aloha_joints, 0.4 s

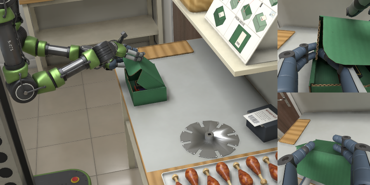R joints -19 -7 109 58 -54 52, 558 28 191, 82 33 -46, 33 -94 -8, 40, tips 0 -29 145, 12 28 146, -12 28 147. L joints -10 -17 94 97 -34 -6, 546 93 109, 98 -6 -17, -6 -100 2, 0, tips 0 -6 141, 12 -22 145, -12 -23 146. Torso joints 747. Base. Camera 335 -1548 996, 11 84 -54, 98 -18 -7
[-0.176, -0.292, 1.638, 1.689, -0.586, -0.100, 0.00, 0.000, -0.006, 0.141, 0.012, -0.022, 0.145, -0.012, -0.023, 0.146, -0.327, -0.121, 1.904, 1.004, -0.935, 0.915, 0.32, 0.000, -0.029, 0.145, 0.012, 0.028, 0.146, -0.012, 0.028, 0.147, 0.747, 0.000, 0.000, 0.000]

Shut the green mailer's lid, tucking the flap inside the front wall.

[-0.167, -0.343, 1.679, 1.695, -0.598, -0.108, 0.22, 0.000, 0.018, 0.144, 0.012, -0.034, 0.146, -0.012, -0.034, 0.147, -0.327, -0.124, 1.898, 1.016, -0.928, 0.907, 0.32, 0.000, -0.029, 0.146, 0.012, 0.028, 0.146, -0.012, 0.029, 0.146, 0.747, 0.000, 0.000, 0.000]
